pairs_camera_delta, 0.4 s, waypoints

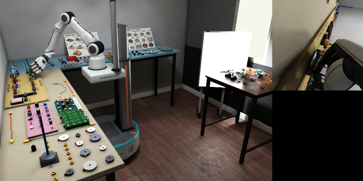R -956 -143 1978, -77 61 -17, 47 36 -81, 0, tips 24 54 154, 26 78 157, 9 64 89, -14 61 80, -31 59 72. Base. Camera 1516, -2 -92 -39

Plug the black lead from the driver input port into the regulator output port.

position x=+0 y=+2 z=+1 rotation rx=+0.0 ry=+0.1 rz=-0.1 thumb thumb_x=+0 thumb_y=-1 thumb_z=+0 index index_x=+0 index_y=+1 index_z=+0 middle middle_x=+0 middle_y=-1 middle_z=+0 ring ring_x=+0 ring_y=+0 ring_z=+0 little little_x=+1 little_y=+0 little_z=+0
